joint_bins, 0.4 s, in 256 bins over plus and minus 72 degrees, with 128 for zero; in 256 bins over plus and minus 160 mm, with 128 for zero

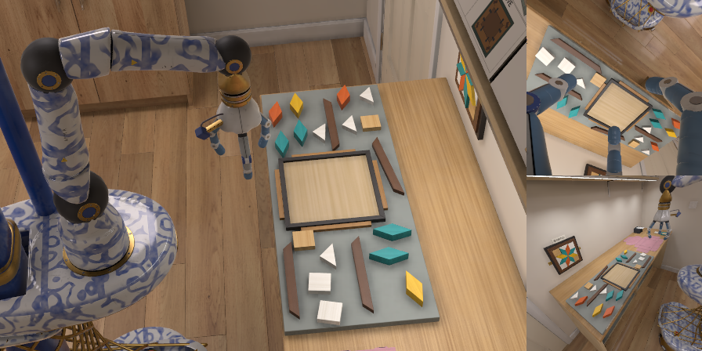R joints -18 -2 -17 107 -1 75 -89, 405 1 1128, 0 0 -100, 0 100 0, 89, tips 0 -58 147, 43 25 147, -43 25 147. Torso joints 529. Base. Camera 320 -1157 2230, 7 70 -71, 98 -17 -7

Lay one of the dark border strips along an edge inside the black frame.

128 128 128 128 128 128 128 99 128 137 126 117 122 117 139 122 117 128 175 178 124
